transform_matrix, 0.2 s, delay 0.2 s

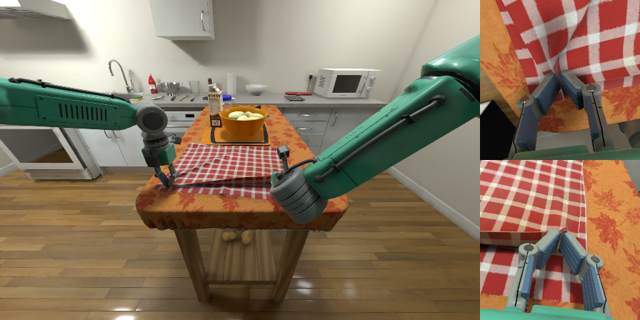R 528 -127 944, 86 -12 -50, -14 -99 0, 3. L 545 237 914, 0 0 -100, -10 -100 0, 3. Base. Head 0 32. Camera 133 1 1255, 85 0 -53, 0 -100 0
right matrix: 0.497 -0.144 0.856 0.528 -0.076 -0.990 -0.122 -0.127 0.864 -0.005 -0.503 0.944; gripper: 0.003
left matrix: 0.995 -0.096 0.004 0.545 -0.096 -0.995 0.002 0.237 0.004 -0.003 -1.000 0.914; gripper: 0.003
base: 0.000 0.000 0.000
head: 0.001 0.550

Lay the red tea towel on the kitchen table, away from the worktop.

right matrix: 0.497 -0.146 0.855 0.524 -0.077 -0.989 -0.123 -0.131 0.864 -0.005 -0.503 0.944; gripper: 0.015
left matrix: 0.995 -0.095 -0.002 0.543 -0.095 -0.995 0.008 0.240 -0.003 -0.008 -1.000 0.910; gripper: 0.023
head: 0.004 0.550
